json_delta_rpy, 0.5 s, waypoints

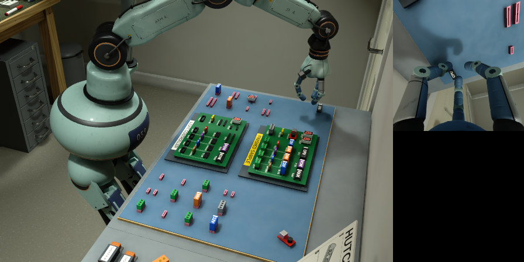R 583 225 934, -1 -1 -100, -63 77 0, 28, tips 0 -22 147, 19 11 147, -19 11 147. Base. Camera 677 -1129 1684, -29 78 -56, 94 35 1

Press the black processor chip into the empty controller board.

{"arm": {"position": {"x": 35.1, "y": 56.6, "z": -31.3}, "rotation": {"roll": 0.6, "pitch": 0.0, "yaw": 21.4}, "thumb": {"thumb_x": 0.0, "thumb_y": 0.2, "thumb_z": -0.2}, "index": {"index_x": -0.4, "index_y": -0.4, "index_z": -0.1}, "middle": {"middle_x": 0.3, "middle_y": -0.5, "middle_z": -0.2}}, "base": {"forward": 0.0, "left": 0.1, "turn_left": 0.0}}
